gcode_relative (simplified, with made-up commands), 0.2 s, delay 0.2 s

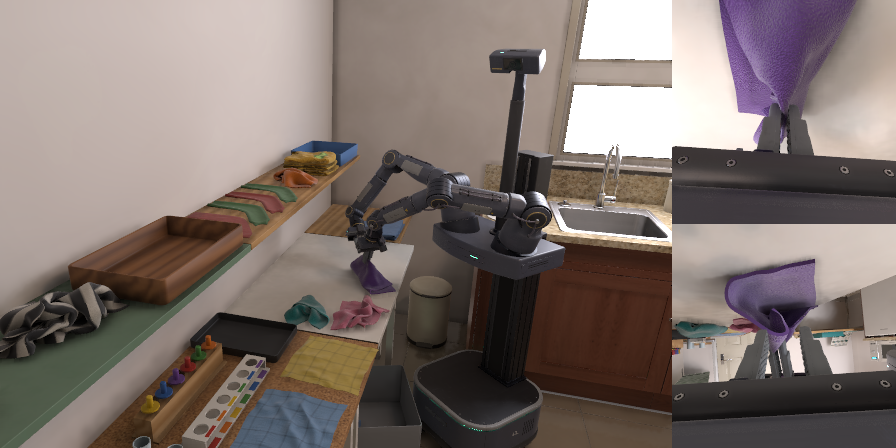R 354 -432 825, 29 82 -50, -94 34 1, 32. L 412 -323 829, -6 -37 -93, 99 -15 0, 6. Base. Camera 1532 1277 1670, -49 -81 -33, -86 51 1

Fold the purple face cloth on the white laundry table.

T1 G91 G1 X-0.3 Y0.2 Z0.3
T2 G91 G1 X-0.3 Y0.2 Z0.3 A0.0 B0.0 C0.0 S6.4
